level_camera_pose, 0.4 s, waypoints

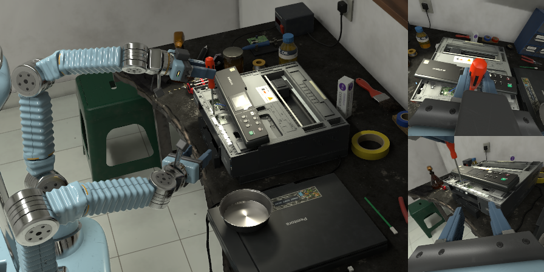R -97 1134 1376, 40 24 88, 91 0 -42, 48. L -58 1013 1598, 89 40 24, 26 0 -97, 24. Camera 1298, -4 62 79, 100 7 0
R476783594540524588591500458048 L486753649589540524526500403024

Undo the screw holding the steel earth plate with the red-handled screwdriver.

R476784594541524588591500458048 L485753650591539485484500401000
